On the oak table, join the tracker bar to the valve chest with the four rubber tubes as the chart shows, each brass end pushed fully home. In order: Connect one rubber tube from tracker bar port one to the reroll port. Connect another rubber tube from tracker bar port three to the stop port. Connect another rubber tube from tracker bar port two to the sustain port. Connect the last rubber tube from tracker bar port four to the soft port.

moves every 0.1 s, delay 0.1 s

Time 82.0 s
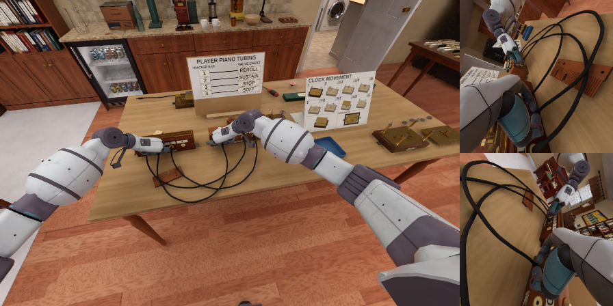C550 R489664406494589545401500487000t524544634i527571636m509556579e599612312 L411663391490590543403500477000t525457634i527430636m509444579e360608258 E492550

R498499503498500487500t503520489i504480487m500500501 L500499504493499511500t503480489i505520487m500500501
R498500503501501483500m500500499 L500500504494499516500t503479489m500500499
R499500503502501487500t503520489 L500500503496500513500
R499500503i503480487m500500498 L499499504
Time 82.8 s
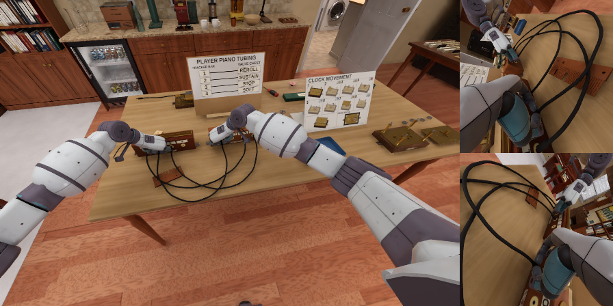C550 R488663406502591542401508487000t526544634i528570635m509555579e595609316 L411663393484591538403493477000t525457634i527430636m509444579e361606264 E492550

R502501506497500514500 L496500505503499486500
R501501506 L497501505
R499501506501501495500 L498501506499500505500e498493507
R498501506503501486500 L498501506497500514500
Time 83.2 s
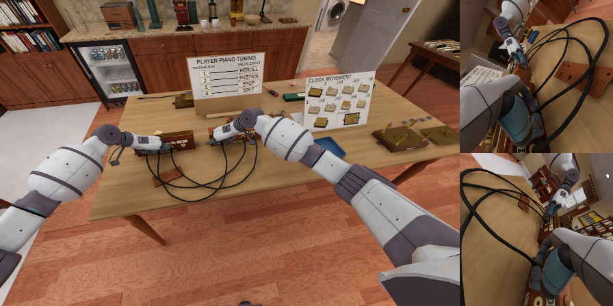C550 R488663407488591539401492487000t526544634i528570635m509555578e598613312 L412663393498591541403508477000t526457634i527430635m509444579e362609260 E492550

R498501507504501481500 L498500507496500519500
R498501507504501481500 L498501507496499519500
R499501507502500486500 L498501507497499514500
hold
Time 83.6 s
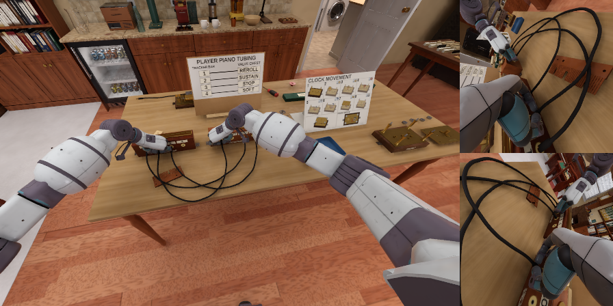C550 R488663408511589544403518487000t526544634i528570635m509555578e593607319 L411663394474589537404482477000t526457634i527430635m509444579e362604267 E492550

R501500506499501504500 L496500505501499495500
R502500505497501514500 L495499504503499486500
R503499505496500519500 L494499504504500481500
R503500506496500519500 L494500505504500481500
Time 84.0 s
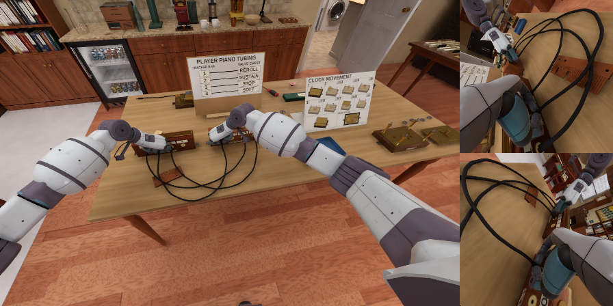C550 R488663408502591542401508487000t526544634i528570635m509555578e594609317 L411663394484591538403493477000t526457634i527430636m509444579e361605266 E492550

R501500506499501508500 L496500505502499492500
R500500505501501494500 L497500506499499507500
R499500506502500489500 L498500506498499511500
Lt500479488
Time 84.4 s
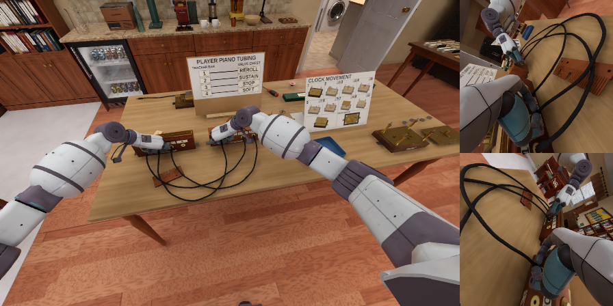C550 R488663408497591541401503487000t526544635i528570635m509555578e596611315 L411663394488591539403497477000t526457634i527430635m509444579e361607263 E492550

L496500505t501479487i504519488
Rt501521487i503481489
L496500505500500501500
R500500506501501494500 L498501506498500507500
R498500507503501486500e488486515 L499501506497500514500
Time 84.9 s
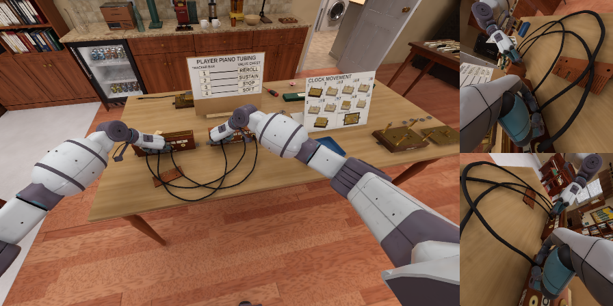C550 R488663408500591542401506487000t526543635i528570635m509555578e595610316 L411663394485591539403494477000t527457634i528430635m509444579e361606265 E492550

R498500508502501487500 L499501507497499512500
hold
R501499508499501505500 L496500506501499495500
R502499508498501513500 L495500506503500487500
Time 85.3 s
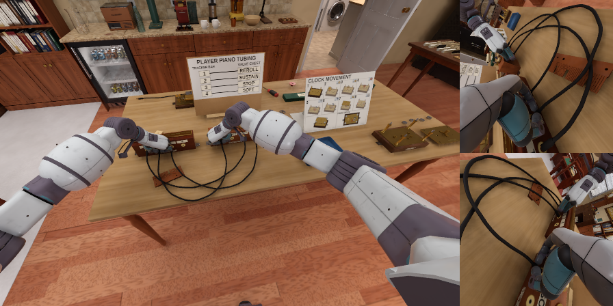C550 R488664409512589544403519487000t527543635i528569635m509555578e592606320 L411663395474589536404481477000t527457634i528431634m509444579e363604269 E492550

R502499506498501513500 L496500503503500488500
R501500502t500519489i503484491 L498501500501499494500t500481490i503516491
R500500501t500508496i501493496 L499501500t500492496i501507496
Rt500499500i500500499 Lt501500500i501500500
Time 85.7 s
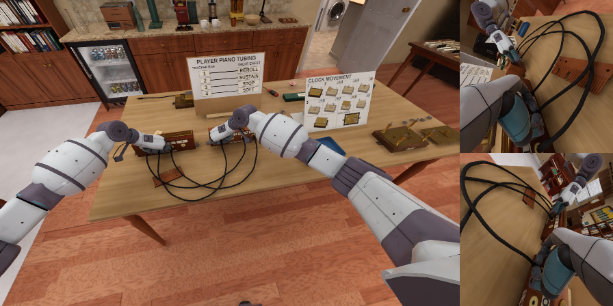C550 R488664408500591542401506487000t526543635i528569635m509555578e595609316 L411663394485591539403494477000t526457634i527430635m509444579e361606264 E492550

Lt501501500
Rt500499500i500501500 Lt501502500i501499500
R500501501499500500500t500499500i500501500 Li500499500
Rt501497500i500503500 Lt500503500i499497500
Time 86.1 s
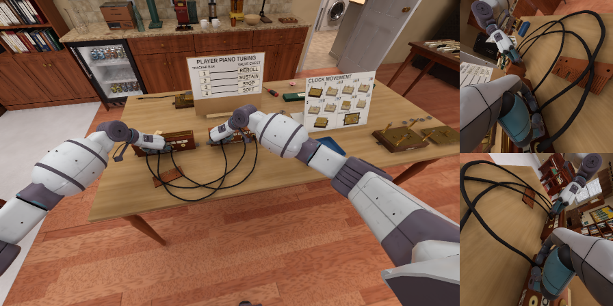C550 R488664408500591542401506488001t526542635i527570635m509555578e595609316 L411663394485591538403494477001t527458634i528429635m509444579e361605264 E492550

Rt500494500i499506500m500500503 L500500500t500505500i499493500m500501503
Rt499495499i499506500m500499507 Lt498504499m500500507
Rt498499499m500499507 Lt498501499i499497500m500500507
Rt498502499m500500512 Lt498499499m500500508
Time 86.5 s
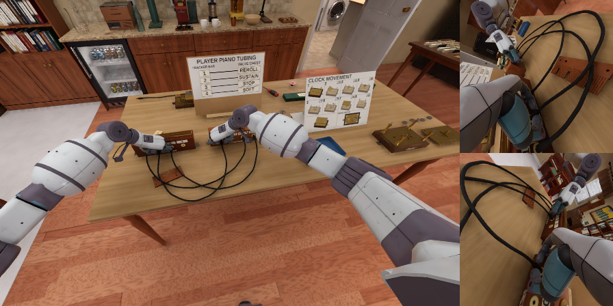C550 R488664408500591541401506487009t526537634i527576635m508554583e595609316 L411663394485591538403494477008t526463634i527423635m509445583e361606264 E492550

Rm500501510 Lm500500507
Rm500502510 Lt499499500m500501506
Rm500502508 Lm500500503
Lm500500503
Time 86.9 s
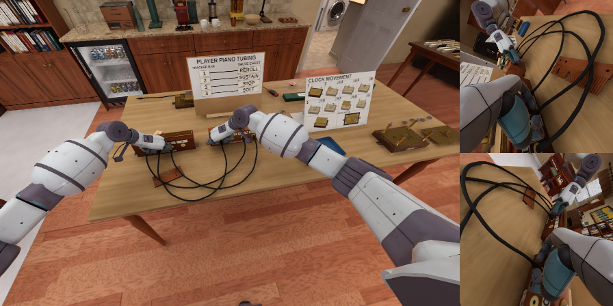C550 R488664408500591542401506487007t524539633i526577635m508555595e596609316 L411663394485591538403494477007t525461633i526423635m509446592e361605264 E492550

Rm500501504
Rm500501503
hold
L499500502
hold
Rm500501500
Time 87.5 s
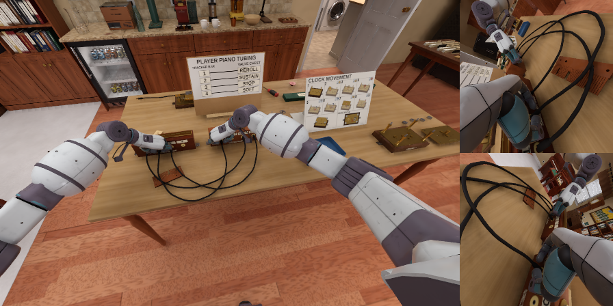C550 R488664408499591542401505487007t524539633i526577635m508555599e596609316 L411663394485591539403494477007t524461633i526423635m508446594e361605264 E492550

Rm500500499 Lm500500499
Rm500500498 L500500501
R499498501i500501501m500500497 L500498500t500501500i500499500
R500494499m500500497 L500494499
R501484496i500501500m501500496 L500485496500499500500
R502471492499501500500m501500495 L500470493499497499500
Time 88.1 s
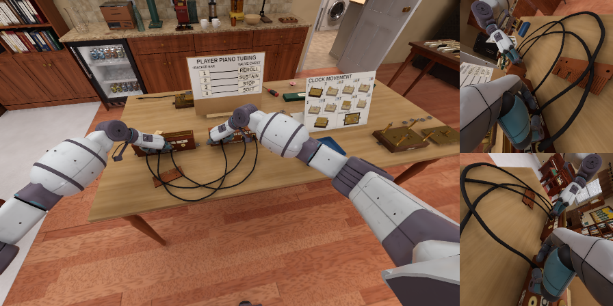C550 R488662407500591542401506487007t524539633i526578636m508555596e596609315 L411662393485591538403494477008t524462633i526422635m508446593e361605264 E492550

R502459487498502500500t500497500i500502500m500500497 L499457491498493499500t500502500i499497500
R502451486496505500500i500503500m500499499 L494449493497486498500
R501451485494507500500 L489449499495479497500e486479500
R499454486493508500500 L481453507494474496500
